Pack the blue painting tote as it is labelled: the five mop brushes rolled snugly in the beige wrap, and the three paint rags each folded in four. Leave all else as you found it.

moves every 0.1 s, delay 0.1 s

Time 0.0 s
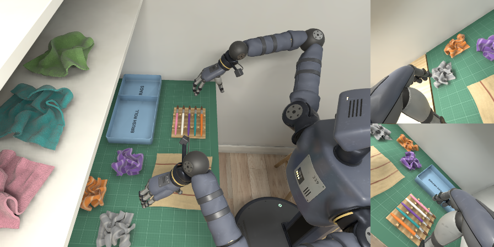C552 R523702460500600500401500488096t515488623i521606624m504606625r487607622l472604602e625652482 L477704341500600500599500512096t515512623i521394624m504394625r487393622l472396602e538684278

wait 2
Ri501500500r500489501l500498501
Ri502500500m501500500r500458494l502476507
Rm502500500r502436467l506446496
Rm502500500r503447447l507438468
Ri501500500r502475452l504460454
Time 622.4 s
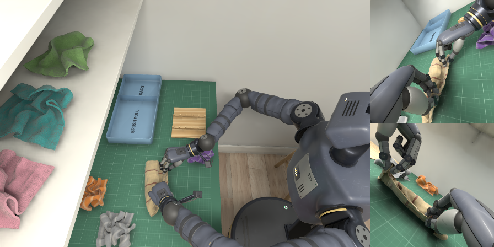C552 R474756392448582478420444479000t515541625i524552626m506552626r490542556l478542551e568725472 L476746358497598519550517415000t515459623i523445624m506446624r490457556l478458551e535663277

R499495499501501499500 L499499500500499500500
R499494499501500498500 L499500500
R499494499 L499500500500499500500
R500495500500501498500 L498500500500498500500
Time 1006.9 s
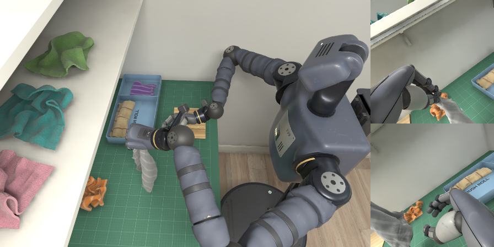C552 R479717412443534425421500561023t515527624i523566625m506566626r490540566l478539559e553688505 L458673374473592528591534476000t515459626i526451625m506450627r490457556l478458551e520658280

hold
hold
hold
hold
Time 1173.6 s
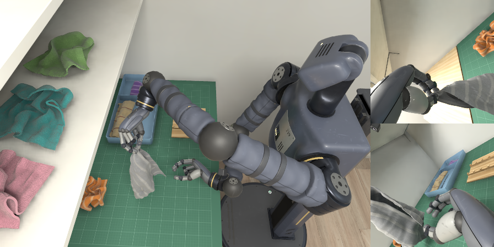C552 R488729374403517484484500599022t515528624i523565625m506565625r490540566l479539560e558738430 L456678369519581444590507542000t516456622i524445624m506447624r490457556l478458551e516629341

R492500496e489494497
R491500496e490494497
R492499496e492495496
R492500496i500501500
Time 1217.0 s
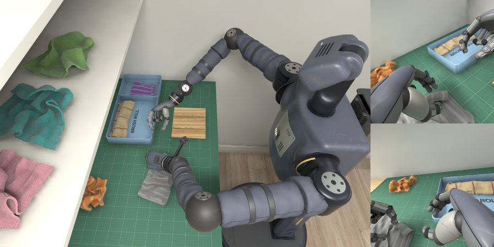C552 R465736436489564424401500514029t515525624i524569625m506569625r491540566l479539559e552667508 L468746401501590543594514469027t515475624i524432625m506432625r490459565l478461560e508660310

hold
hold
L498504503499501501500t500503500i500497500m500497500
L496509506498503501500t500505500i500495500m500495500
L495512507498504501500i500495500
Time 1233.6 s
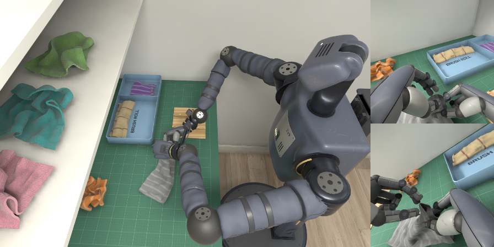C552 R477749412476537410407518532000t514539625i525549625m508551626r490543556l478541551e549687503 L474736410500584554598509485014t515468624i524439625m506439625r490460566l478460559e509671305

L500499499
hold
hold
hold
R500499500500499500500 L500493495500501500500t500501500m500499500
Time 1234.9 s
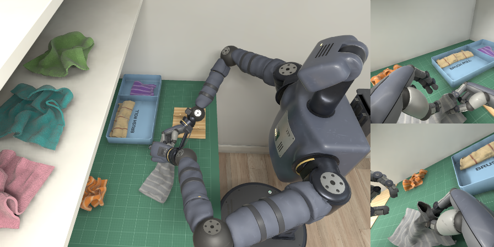C552 R476746411483540410403510523000t514539625i525549625m508551626r490543556l478541551e550687503 L473724399502585553597512478021t515471624i524434625m507435625r490460566l478460559e512661294

R495491498504490507500 L498491482499505502500
R495490498504490508500 L498491482499505502500
R495491497504490508500 L497491482499505502500
R495491498504491507500 L497491482499505502500
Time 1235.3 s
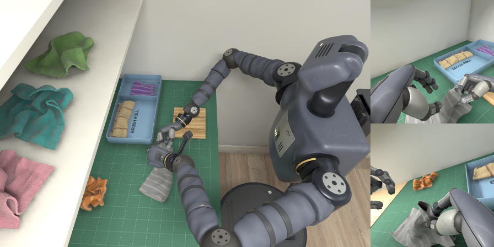C552 R474742410492544411400498508000t514539625i525549625m508551626r490543556l478541551e553691504 L472720391502585552595515471023t515472624i524434625m507434625r490460566l478460559e516656287

R496492499505492507500 L497492483499505502500
R495490500504491508500 L497492483499504502500e508480493
R494489499504491508500 L497492482499504502500t500501500i500499500e509479493
R494488498504491508500 L497493480498505502500e510482492
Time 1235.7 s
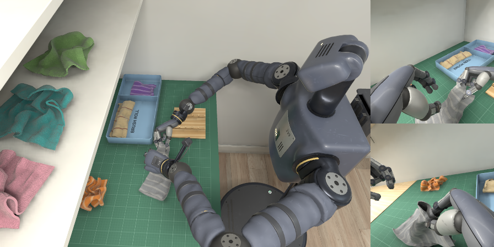C552 R472739410499550413401487494000t514539625i525549625m508551626r490543556l478541551e559704501 L471716383503586550592517465023t515472624i524434625m507434625r490460566l478460559e520649282

R493486497505491509500 L496494479498506502500e510482493
R493485497505492509500 L495495478499507503500e510480495
R493483497505493509500 L495496477499507504500e509480497
R493483497505492509500 L495497477499507504500
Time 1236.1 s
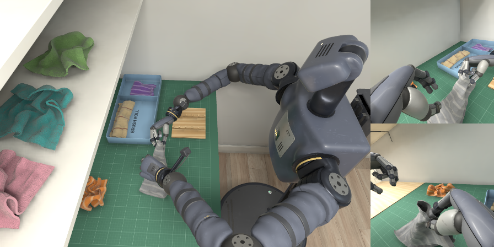C552 R469733409503557418405475480000t514539625i525549625m508551626r490543556l478541551e557707498 L469714374504587548587520456024t514473624i524434625m507434625r490460566l478460559e524642279

R493484497506492509500 L495497477499507504500
R492484497506493509500 L494498477499507504500
R493483497506493509500 L494497478499507504500e506489500
R493483498505492509500 L495498479499507503500e507496494
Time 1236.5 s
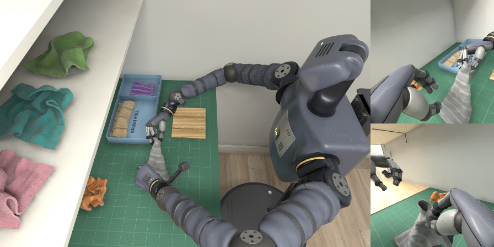C552 R466726408504564423412465467000t514539625i525549625m508551626r490543556l478541551e553705496 L467713364503588547581525447024t514473624i524434625m507434625r490460566l478460559e528634278

R493483498505492508500 L495499479499507503500e506504490
R495483498506497508500 L496500480499506503500e506505490
R496484499507502508500 L496500483499504503500e505505491
R497485500508505508500 L497499486499503503500e504504493
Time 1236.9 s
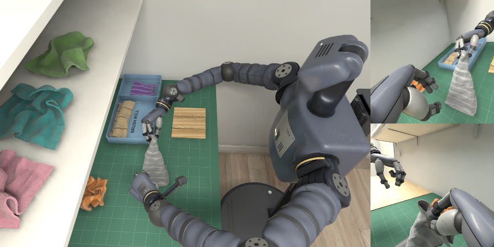C552 R463720407501571430420459457000t514539625i525549625m508551626r490543556l478541551e548702494 L465713355504589545574528439024t514473624i524434625m507434625r490460566l478460559e530634275

R497483500508507508500 L497499487500503502500e504504493
R497483500507508508500 L498501488500503502500e503505494
R497484499507507508500 L497501487500503502500e503505494
R498484500508507508500 L497501487499503502500e503506494
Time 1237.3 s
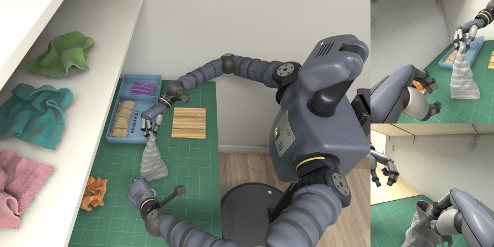C552 R461713408485578439421454460000t514539625i525549625m508551626r490543556l478541551e548694498 L463713349502589545570530436024t514473624i524434625m507434625r490460566l478460559e532636272

R498484500508507508500 L498501488499503502500
R498484501507507508500 L498501489500503502500
R498484501507508508500 L497502489500503502500
R498486501507509506500 L497502490500503502500e502509494
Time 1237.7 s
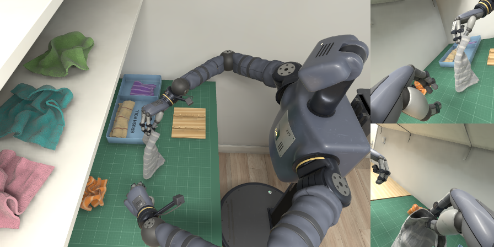C552 R460706408470581450423449463000t514539625i525549625m508551626r490543556l478541551e547691500 L462713344502590544566532432024t514473624i524434625m507434625r490460566l478460559e533639269

R498487501507510503500 L498502492500503502500e503510493
R498488501506511501500 L498502492500502502500e502508495
R498488502505512500500 L499502493500502501500e501508496
R498489503505512500500 L499503494501502501500e502509495
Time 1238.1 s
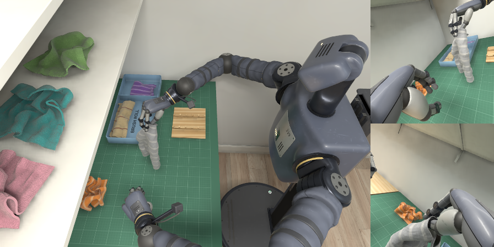C552 R458701409460584464419449470000t514539625i525549625m508551626r490543556l478541551e545693497 L461714340501590544563534430024t514473624i524434625m507434625r490460566l478460559e534642267

R499489502506512500500 L498503494501502501500e502510495
R499489502506512500500 L498503494500502501500e501510496
R498489502505512500500 L498502494500502502500
R499489502505512499500 L499503494501502502500
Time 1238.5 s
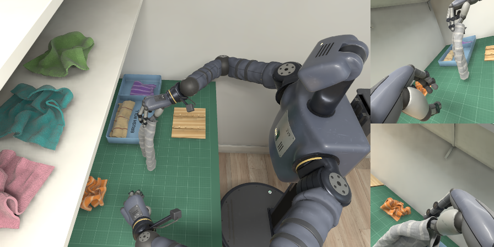C552 R458696411455586478415451481000t514539625i525549625m508551626r490543556l478541551e540692493 L460716338501590544560535428024t514473624i524434625m507434625r490460566l478460559e535646265

R499489502505512499500 L499503494501502501500
R499489502506512500500 L499503494500502501500e501509497
R499490502506512500500 L498502495500502502500e502510496
R499493501504508500500 L499502496
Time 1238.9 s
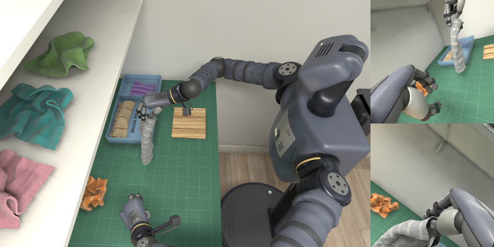C552 R457691413453588494412452493000t514539625i525549625m508551626r490543556l478541551e534690487 L460717335500589545557537426024t514473624i524434625m507434625r490460566l478460559e535650264

hold
hold
hold
hold
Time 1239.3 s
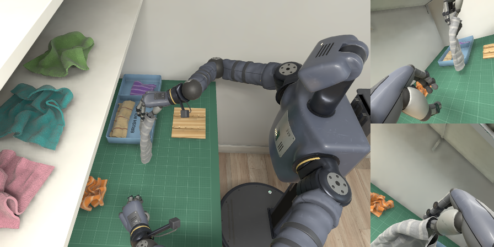C552 R457690413452588498412452497000t514539625i525549625m508551626r490543556l478541551e532689485 L459717334500589545556538426024t514473624i524434625m507434625r490460566l478460559e536651263

hold
hold
R500501500
hold
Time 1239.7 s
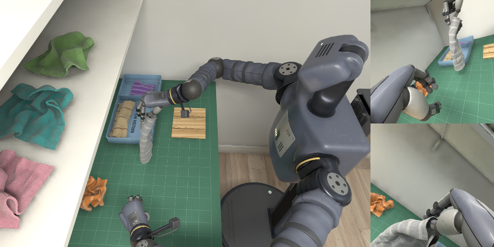C552 R457690413452588498412452496000t514539625i525549625m508551626r490543556l478541551e532689485 L459717334500589545556538426024t514473624i524434625m507434625r490460566l478460559e536651263

hold
hold
hold
hold
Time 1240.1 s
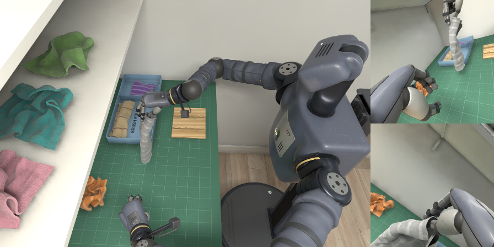C552 R457690413452588498412452496000t514539625i525549625m508551626r490543556l478541551e532689485 L459717334500589545556538426024t514473624i524434625m507434625r490460566l478460559e535651263

hold
hold
hold
hold
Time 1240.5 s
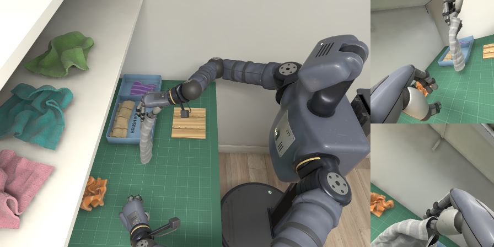C552 R457690413453588498412452496000t514539625i525549625m508551626r490543556l478541551e532689485 L459717335500589545556538426024t514473624i524434625m507434625r490460566l478460559e535651263

hold
hold
hold
hold
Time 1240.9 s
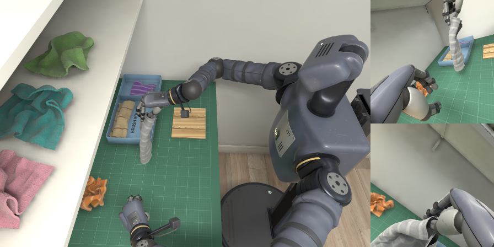C552 R457690413453588498412452496000t514539625i525549625m508551626r490543556l478541551e532689485 L459717335500589545556538426024t514473624i524434625m507434625r490460566l478460559e535651263

hold
hold
hold
hold
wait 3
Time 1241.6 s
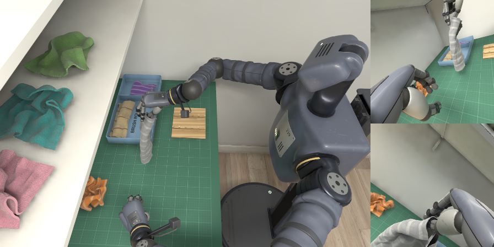C552 R457690413453588498412452496000t514539625i525549625m508551626r490543556l478541551e532689485 L459717335500589545556538426024t514473624i524434625m507434625r490460566l478460559e535651263

hold
hold
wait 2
R501499506500501496500
R502499512500502493500
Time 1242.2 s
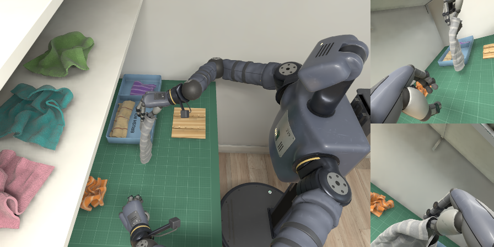C552 R457691413453588498412453496000t514539625i525549625m508551626r490543556l478541551e532689485 L459717334500589545556538426024t514473624i524434625m507434625r490460566l478460559e536651263

R502498515500503492500
R502498515500503492500
R502499515500502492500
R502499514500502492500
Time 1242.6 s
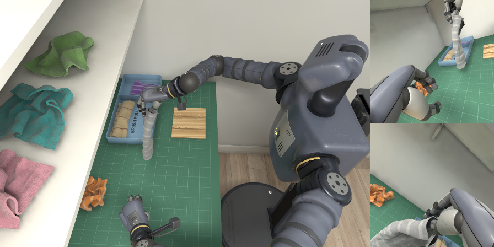C552 R458690420464593500407464500000t514539625i525549625m508551626r490543556l478541551e532687486 L459717335500589545556538426024t514473624i524434625m507434625r490460566l478460559e535651263

R502499515500503492500e501490505
R502499515500503492500
R502499515500503492500
R502499514500503492500
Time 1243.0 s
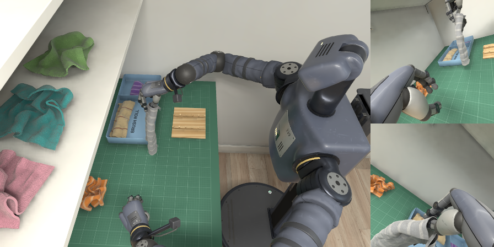C552 R459690426476597501403476504000t514539625i525549625m508551626r490543556l478541551e533683488 L459717335500589545556538426024t514473624i524434625m507434625r490460566l478460559e535651263

R502499515500503492500
R502499515499503492500
R502499515499503492500
R502499515499503493500
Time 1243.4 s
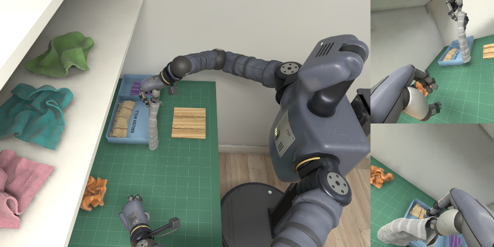C552 R461690432487599500401487509000t514539625i525549625m508551626r490543556l478541551e533681490 L459717334500589545556538426024t514473624i524434625m507434625r490460566l478460559e535651263

R501500515499504493500
R501500515499504492500
R502500514500503492500
R502500515500503492500
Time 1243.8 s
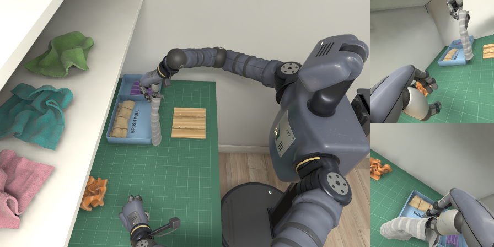C552 R462690439499600499401499514000t514539625i525549625m508551626r490543556l478541551e533679491 L459717335500589545556538426024t514473624i524434625m507434625r490460566l478460559e535651263

R502499515499504492500
R501499514499503493500
R501500509500502496500
hold
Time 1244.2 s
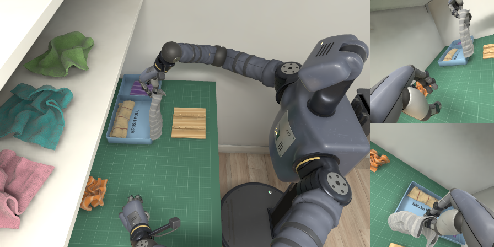C552 R463690445510600498402510518000t514539625i525549625m508551626r490543556l478541551e533678491 L459717335500589545556538426024t514473624i524434625m507434625r490460566l478460559e535651263

hold
hold
hold
hold
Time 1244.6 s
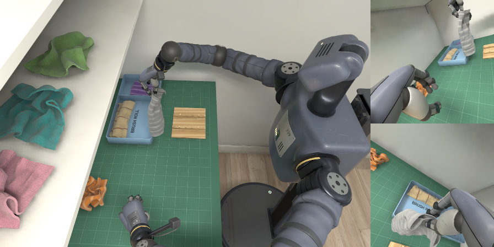C552 R463690445510599498402510519000t514539625i525549625m508551626r490543556l478541551e533677491 L459717334500589545556538426024t514473624i524434625m507434625r490460566l478460559e535651263

hold
hold
hold
hold
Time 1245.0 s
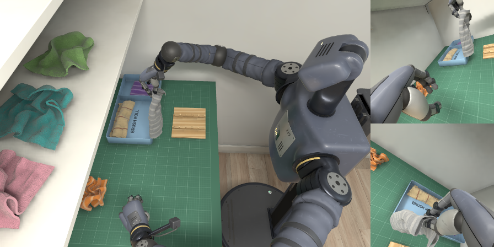C552 R463690445510599498402510519000t514539625i525549625m508551626r490543556l478541551e533677491 L459717335500589545556537426024t514473624i524434625m507434625r490460566l478460559e535651263

hold
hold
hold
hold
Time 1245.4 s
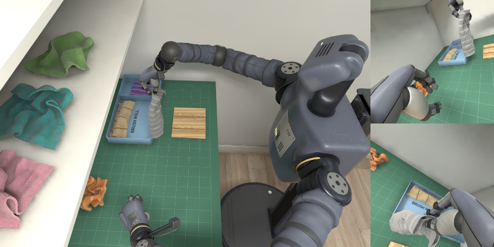C552 R463690445510599498402510519000t514539625i525549625m508551626r490543556l478541551e533677491 L459717335500589545556537426024t514473624i524434625m507434625r490460566l478460559e535651263

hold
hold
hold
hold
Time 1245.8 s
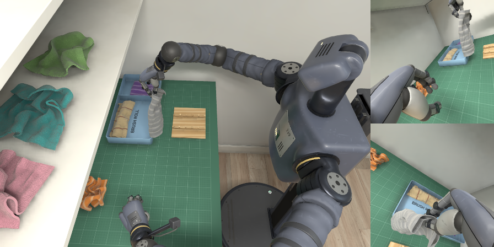C552 R463690445510599498402510519000t514539625i525549625m508551626r490543556l478541551e533677491 L459717335500589545556537426024t514473624i524434625m507434625r490460566l478460559e535651263

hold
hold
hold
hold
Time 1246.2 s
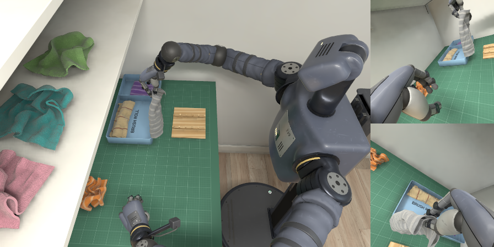C552 R463690445510599498402510519000t514539625i525549625m508551626r490543556l478541551e533677491 L459717335500589545556537426024t514473624i524434625m507434625r490460566l478460559e535651263

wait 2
R500499501 L500500501
R501500502 L500500501500501500500 B500500502
R501500502 L500500502 B500500504
R502500502 L500500502 B501500506
R502499503500501500500 L500500503 B501500507
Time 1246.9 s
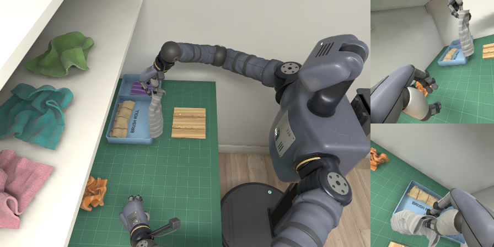C552 R463690445510599498402510518000t514539625i525549625m508551626r490543556l478541551e533677491 L460717334500589545556537426024t514473624i524434625m507434625r490460566l478460559e536651263

R503500504 L499500505500501500500 B501500509
R504500506500501500500 L499500507 B500500510
R505500508500502500500 L499499508500502500500 B501500512
R506499510500502500500 L498499510 B501500513
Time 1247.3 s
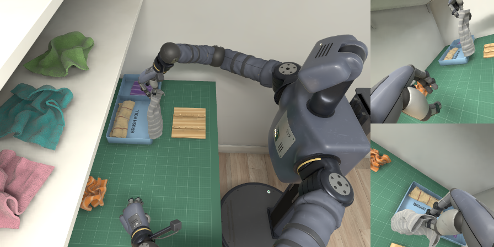C552 R462690443510599498402510517000t514539625i525549625m508551626r490543556l478541551e531678491 L460717332500589545557537427024t514473624i524434625m507434625r490460566l478460559e537651263

R506499512500502500500 L497500511500502500500 B501500514
R506500513500502500500 L497501513500503500500 B501500515
R507500514500503500500 L497500514500503500500 B502500517
R508500515500503499500 L497499515500503500500 B502500518
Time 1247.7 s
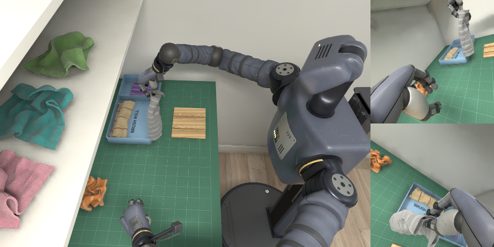C552 R461690442510600498402510516000t514539625i525549625m508551626r490543556l478541551e529678491 L461717331499589545557537427024t514473624i524434625m507434625r490460566l478460559e538651262

R509500516500503499500 L496500516500503500500 B501500519
R509500517500504500500 L495500518500503500500 B501500519
R510499519500504500500e514498515 L496500519500503500500 B502500520
R511500520500504500500e515496516 L496500520500504500500 B502500521
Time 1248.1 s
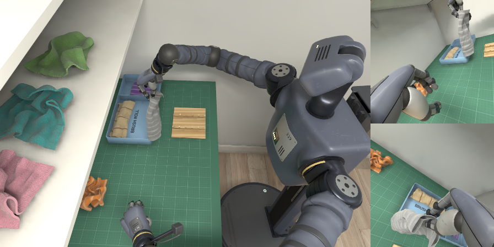C552 R461690441510599498402510516000t514539625i525549625m508551626r490543556l478541551e527678491 L461717330499589545558537428024t514473624i524434625m507434625r490460566l478460559e540652263

R510500521500504500500 L494500521500504500500 B502500523
R510500521500504500500 L494499521500504500500 B502500523
R511499522500504500500 L495499522500504500500 B502500524
R512500523500504500500 L495500523500504500500 B502500524
